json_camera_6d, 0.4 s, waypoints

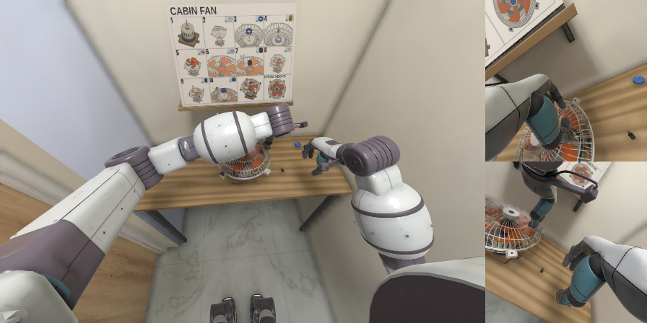R 273 7 639, 0 52 85, -10 -85 52, 58, tips 22 19 153, 34 97 155, 9 97 155. L 91 -88 735, -2 58 81, 29 78 -55, 11, tips 24 -36 133, 26 -81 135, 9 -54 92. Base. Head -5 51. Camera 732, 0 -63 -78
{"right": {"position": [0.273, 0.007, 0.639], "rotation": [-0.995, 0.086, -0.057, -0.103, -0.848, 0.520], "gripper": 0.058, "thumb": [0.022, 0.019, 0.153], "index": [0.034, 0.097, 0.155], "middle": [0.009, 0.097, 0.155]}, "left": {"position": [0.091, -0.088, 0.735], "rotation": [0.958, -0.224, 0.182, 0.288, 0.782, -0.552], "gripper": 0.011, "thumb": [0.024, -0.036, 0.133], "index": [0.026, -0.081, 0.135], "middle": [0.009, -0.054, 0.092]}, "base": [0.000, 0.000, 0.000], "head": [-0.090, 0.894]}

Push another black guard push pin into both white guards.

{"right": {"position": [0.273, 0.007, 0.640], "rotation": [-0.995, 0.087, -0.055, -0.103, -0.847, 0.521], "gripper": 0.058, "thumb": [0.021, 0.019, 0.153], "index": [0.034, 0.098, 0.155], "middle": [0.009, 0.098, 0.154]}, "left": {"position": [0.079, -0.075, 0.721], "rotation": [0.996, -0.066, 0.055, 0.086, 0.809, -0.582], "gripper": 0.011, "thumb": [0.024, -0.036, 0.133], "index": [0.026, -0.081, 0.135], "middle": [0.009, -0.054, 0.093]}, "base": [0.000, 0.000, 0.000], "head": [-0.089, 0.894]}
